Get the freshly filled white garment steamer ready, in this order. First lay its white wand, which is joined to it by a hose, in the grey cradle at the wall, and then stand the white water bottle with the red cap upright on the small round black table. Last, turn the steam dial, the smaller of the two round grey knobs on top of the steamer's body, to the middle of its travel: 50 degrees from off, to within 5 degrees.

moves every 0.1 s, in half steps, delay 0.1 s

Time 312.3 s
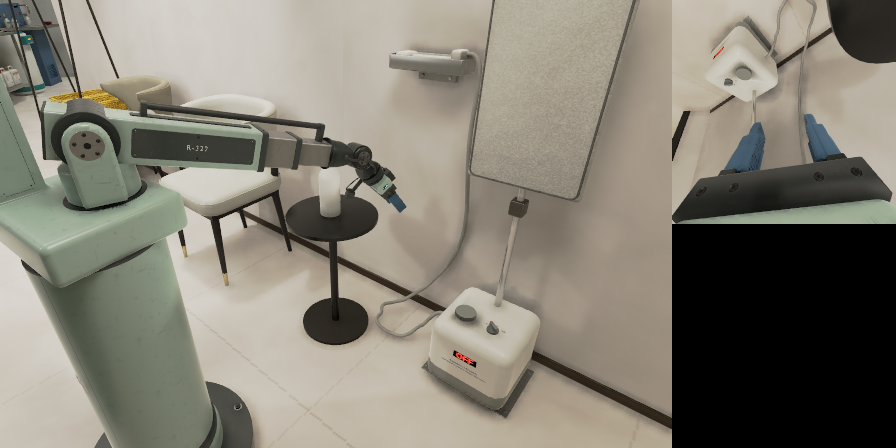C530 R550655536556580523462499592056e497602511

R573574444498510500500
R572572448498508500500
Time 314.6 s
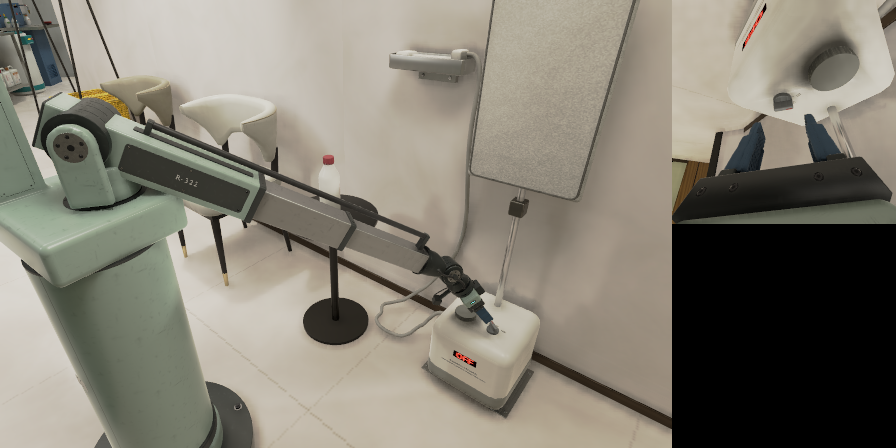C530 R611725499560580509484500599056e556667489

R522532502
R536550504
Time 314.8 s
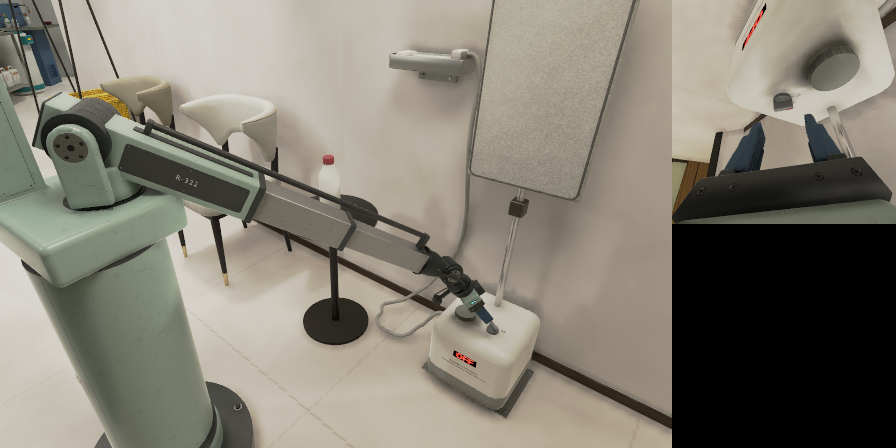C530 R613729500560580509484500599056e558670490

R540556506
R538554506
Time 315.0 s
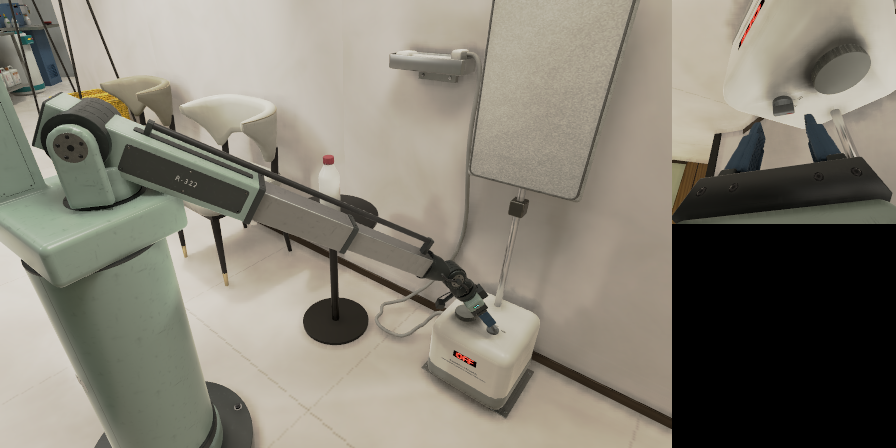C530 R617733500559580509484500599056e563676490

R530540505
R524530503
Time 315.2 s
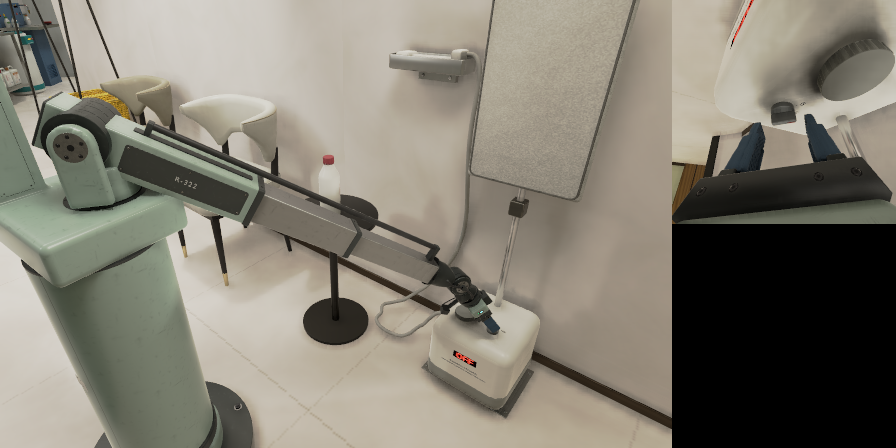C530 R620738501559580509484500599056e566680491

R518522502
R510514501
